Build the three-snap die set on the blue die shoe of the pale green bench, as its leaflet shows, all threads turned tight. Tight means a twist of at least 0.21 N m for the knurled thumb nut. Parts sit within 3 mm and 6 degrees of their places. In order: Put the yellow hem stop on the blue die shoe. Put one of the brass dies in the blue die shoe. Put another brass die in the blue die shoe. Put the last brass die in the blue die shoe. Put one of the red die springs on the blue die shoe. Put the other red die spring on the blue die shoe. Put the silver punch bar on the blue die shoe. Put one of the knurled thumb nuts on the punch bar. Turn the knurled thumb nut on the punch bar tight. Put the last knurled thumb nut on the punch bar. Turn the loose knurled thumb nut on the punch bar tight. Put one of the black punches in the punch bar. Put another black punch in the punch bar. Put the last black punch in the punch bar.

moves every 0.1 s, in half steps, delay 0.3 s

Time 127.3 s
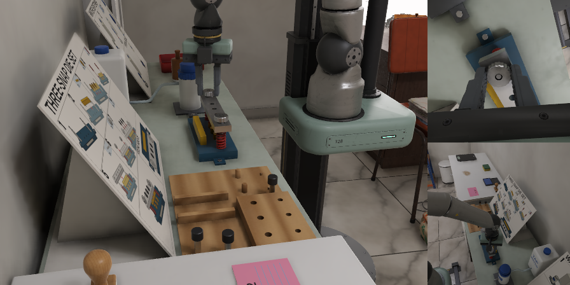C526 R495592506500600500596500473029e565480528

R500500500500518500500
hold
hold
R500500500500500500510
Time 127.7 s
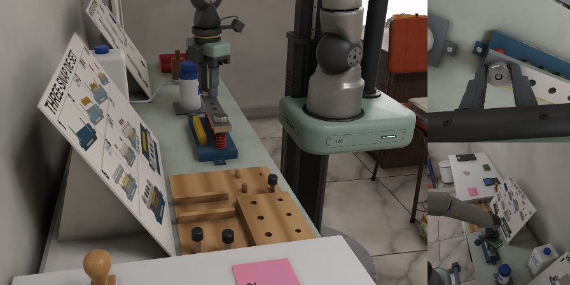C526 R495592506501600500560500420029e565480528

R500500500500500500508
hold
hold
R500500500500486500500
